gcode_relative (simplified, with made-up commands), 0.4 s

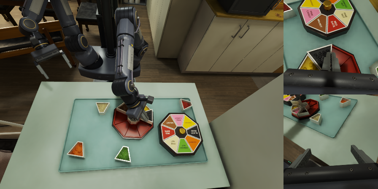R 340 -231 911, 58 45 -68, 56 -82 -7, 110. L 591 208 857, 25 49 -84, 89 -46 0, 2. Base. Camera 841 103 1479, -53 13 -84, 7 99 10

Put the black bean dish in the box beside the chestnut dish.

T2 G91 G1 X0.1 Y0.3 Z-18.9 A0.0 B0.0 C0.0 S0.0
